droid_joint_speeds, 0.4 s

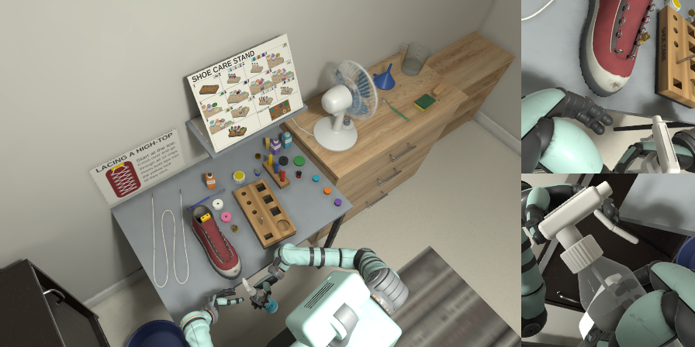R joints 28 33 -44 103 125 -69 58, 301 23 90, -78 63 3, 53 68 -50, 12, tips 12 27 102, 18 58 104, 4 46 103. L joints 12 12 -1 127 99 -118 119, 370 78 136, -29 -93 -24, -71 3 71, 62, tips 13 -2 105, 18 -77 105, 4 -76 105. Torso joints 233. Base. Camera 27 286 1505, 42 -35 -83, -61 -79 3

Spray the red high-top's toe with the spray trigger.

[0.00, -0.01, 0.00, -0.01, 0.00, 0.00, 0.00, 0.99, 0.000, 0.000, 0.000, 0.000, 0.000, 0.000, 0.000, 0.000, 0.000, 0.00, 0.00, 0.00, 0.00, 0.01, 0.00, 0.00, 0.23, 0.000, 0.000, 0.000, 0.000, 0.000, 0.000, 0.000, 0.000, 0.000, 0.000, 0.000, 0.000, 0.000]
